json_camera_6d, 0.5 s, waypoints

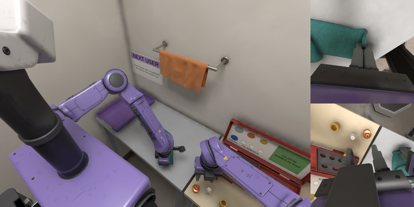R 203 305 662, 7 73 68, -99 -5 16, 46. L 53 319 866, 8 69 72, -10 72 -69, 7. Base. Camera 1638, -7 -73 -68
{"right": {"position": [0.203, 0.305, 0.662], "rotation": [-0.147, 0.680, -0.718, -0.987, -0.050, 0.156], "gripper": 0.046}, "left": {"position": [0.053, 0.319, 0.866], "rotation": [0.992, 0.020, -0.124, -0.100, 0.722, -0.685], "gripper": 0.007}, "base": [0.000, 0.000, 0.000]}

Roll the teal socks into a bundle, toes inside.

{"right": {"position": [0.204, 0.304, 0.663], "rotation": [-0.147, 0.679, -0.719, -0.987, -0.050, 0.155], "gripper": 0.046}, "left": {"position": [0.052, 0.305, 0.862], "rotation": [0.992, 0.019, -0.122, -0.099, 0.713, -0.694], "gripper": 0.007}, "base": [0.000, 0.000, 0.000]}
